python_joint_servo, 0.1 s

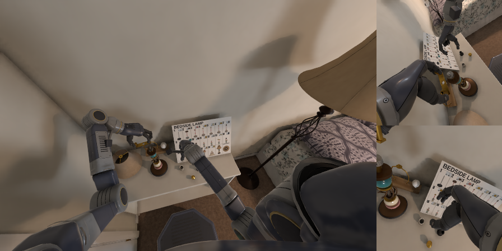R joints -17 0 -7 97 -13 -61 41, 457 -60 224, 4 20 -98, 98 -18 0, 58, tips 15 10 124, 24 83 126, 6 83 125, -10 40 66, -22 40 59. L joints 5 36 3 78 37 -107 -75, 509 143 337, 0 0 -100, -15 99 0, 64, tips 15 -8 125, 24 -82 125, 5 -93 125, -10 -42 56, -22 -41 51. Torso joints 785. Base. Camera 109 -17 901, 62 -15 -77, -23 -97 0
right.servo_j([-0.295, 0.007, -0.124, 1.694, -0.231, -1.063, 0.712])
right.gripper.move(0.058)
right.move_thumb(0.015, 0.010, 0.124)
right.move_index(0.024, 0.083, 0.126)
right.move_middle(0.006, 0.083, 0.125)
right.move_ring(-0.010, 0.040, 0.066)
right.move_little(-0.022, 0.040, 0.059)
left.servo_j([0.082, 0.621, 0.044, 1.353, 0.652, -1.875, -1.302])
left.gripper.move(0.064)
left.move_thumb(0.015, -0.008, 0.125)
left.move_index(0.024, -0.082, 0.125)
left.move_middle(0.005, -0.093, 0.125)
left.move_ring(-0.010, -0.042, 0.056)
left.move_little(-0.022, -0.041, 0.051)
torso.move(0.785)
base.move(0.000, 0.000, 0.000)

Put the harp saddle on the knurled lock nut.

right.move_thumb(0.016, 0.010, 0.124)
right.move_index(0.024, 0.083, 0.125)
right.move_ring(-0.010, 0.040, 0.065)
right.move_little(-0.021, 0.039, 0.059)
left.servo_j([0.056, 0.652, 0.014, 1.306, 0.679, -1.902, -1.368])
left.gripper.move(0.050)
left.move_thumb(0.016, -0.018, 0.124)
left.move_index(0.023, -0.082, 0.125)
left.move_middle(0.007, -0.083, 0.124)
left.move_ring(-0.011, -0.043, 0.056)
left.move_little(-0.021, -0.041, 0.052)
